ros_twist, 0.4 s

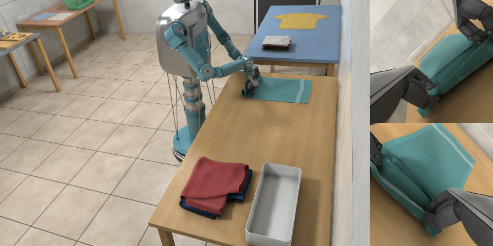R 448 -86 825, -50 0 -87, 87 1 -50, 0, tips 18 41 123, 25 55 125, 4 53 124. L 448 103 818, 17 0 -99, -99 -1 -17, 7, tips 16 -33 124, 21 -54 126, 4 -56 125. Base. Camera 933 -1927 1971, -39 71 -58, 91 39 -13

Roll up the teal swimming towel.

right_twist: {linear: {x: 0.000, y: 0.000, z: 0.000}, angular: {x: 0.00, y: 0.00, z: 0.00}}
right_gripper: {position: 0.000}
right_thumb: {thumb_x: 0.000, thumb_y: 0.000, thumb_z: 0.000}
right_index: {index_x: 0.000, index_y: -0.005, index_z: -0.001}
right_middle: {middle_x: 0.000, middle_y: 0.000, middle_z: 0.000}
left_twist: {linear: {x: 0.004, y: -0.001, z: -0.001}, angular: {x: 0.00, y: -0.09, z: 0.00}}
left_gripper: {position: 0.000}
left_thumb: {thumb_x: 0.000, thumb_y: 0.006, thumb_z: 0.000}
left_index: {index_x: 0.001, index_y: 0.003, index_z: -0.001}
left_middle: {middle_x: 0.000, middle_y: 0.014, middle_z: -0.001}
cmd_vel: {linear: {x: 0.000, y: 0.000}, angular: {z: 0.000}}
